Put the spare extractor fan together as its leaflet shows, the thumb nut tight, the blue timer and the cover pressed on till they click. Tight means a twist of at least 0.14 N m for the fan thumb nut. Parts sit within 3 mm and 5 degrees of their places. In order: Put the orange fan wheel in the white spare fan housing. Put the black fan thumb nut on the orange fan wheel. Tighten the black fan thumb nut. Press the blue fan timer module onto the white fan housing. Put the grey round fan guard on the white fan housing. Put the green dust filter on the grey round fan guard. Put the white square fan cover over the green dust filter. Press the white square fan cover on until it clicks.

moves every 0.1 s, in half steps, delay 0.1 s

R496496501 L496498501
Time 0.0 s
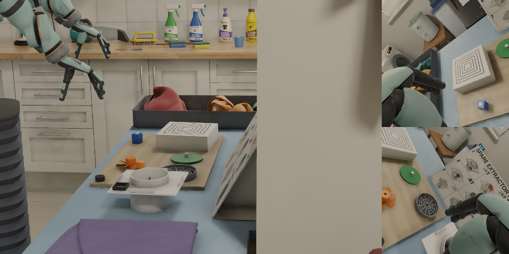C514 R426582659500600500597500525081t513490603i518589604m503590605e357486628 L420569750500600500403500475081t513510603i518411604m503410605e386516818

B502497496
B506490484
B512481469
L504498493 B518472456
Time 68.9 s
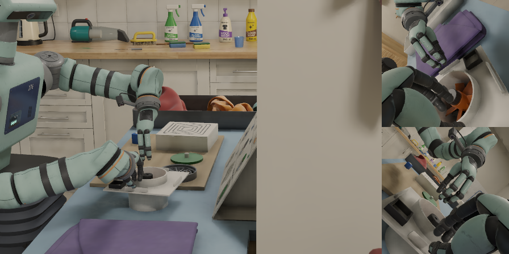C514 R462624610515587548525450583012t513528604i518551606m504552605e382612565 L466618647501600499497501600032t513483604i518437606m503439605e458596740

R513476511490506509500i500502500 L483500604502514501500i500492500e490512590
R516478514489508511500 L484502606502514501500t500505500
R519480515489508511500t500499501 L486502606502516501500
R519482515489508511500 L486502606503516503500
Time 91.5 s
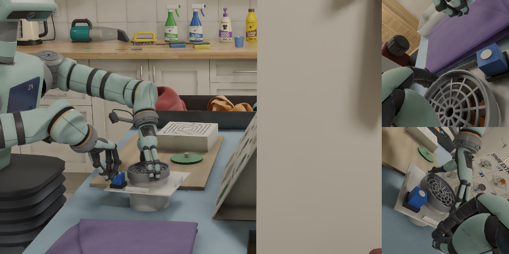C514 R448616597511598513566483573000t512537604i518544605m504543605e359581554 L469623631501600498471502596081t513520598i518400598m504402600e456594726

L497478503t500504497i500497497m500495496
Lt499506496i499494495m500493495
Lt499506496
Lt500503497i500497498
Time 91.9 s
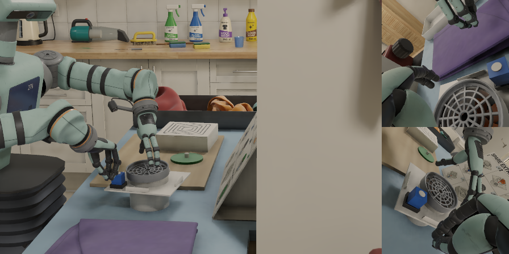C514 R448616597511598513566483573000t512537604i518544605m504543605e359581554 L469618631501600498471502596081t513526594i518395594m504396596e457590726

Lt500499501i500500501m500501502
L505492526500496500500t500492506i500507506m500508506
L513486554500492500500t500489507i500512508m500512508
L521490581500488500500t500490506i500514509m500513508
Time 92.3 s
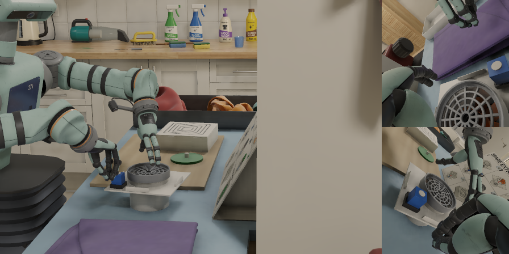C514 R448616597511598513566483573000t512537604i518544605m504543605e359581554 L470617633501600498469502595081t513526595i518395594m504396597e457590728

L526498599501484502500t500493504i500514508m500513506
L528504606501480502500i500512505m500513503
L528508608502476501500t500496502i500513503m500512501e496512590
L530510606502474501500t500495502i500509501m500512500
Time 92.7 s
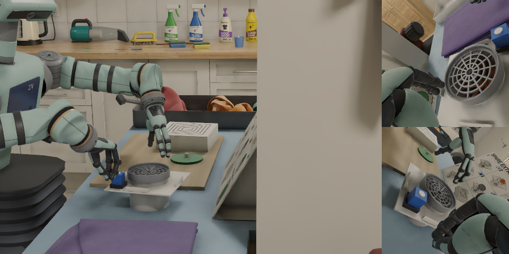C514 R448616598511598513566483573000t512537604i518544605m504543605e359581554 L476617655501600498456502590081t513515601i518414605m504415605e459592751

L530512606502474501500t500490503i500510500m500512500
L528514606502474501500t500489503i500511500m500512500
L528514608502474501500i500511500m500505500
L530516606502474499500t500491501i500505500m500505500
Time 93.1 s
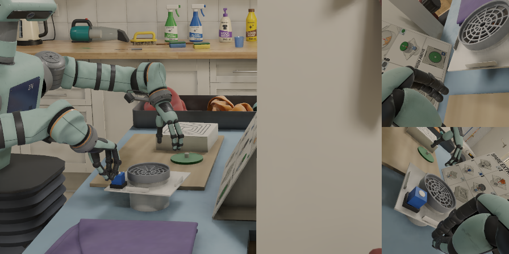C514 R448616597511598513566483573000t512537604i518544605m504543605e359581554 L482620675501600499441501581068t513506604i517425605m504427605e456592766

L530520606502474499500t500489500i500504500
L527522605501478502500t500490500
L527524603501480502500t500491499
L524526587502484499500t500497500i500505500m500503500
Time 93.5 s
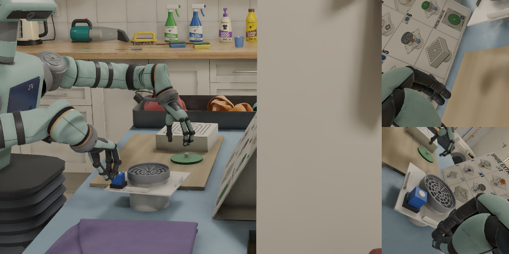C514 R448616597511598513566483573000t512537604i518544605m504543605e359581554 L488625698500600499427501569050t513495605i517432605m504432605e448592785

Ri500497499 L518528565502490499500t500501500i501500500m500501500
L508518537502494499500t500499500i501500500
Lt500497500i500498500
L498498501t500497500
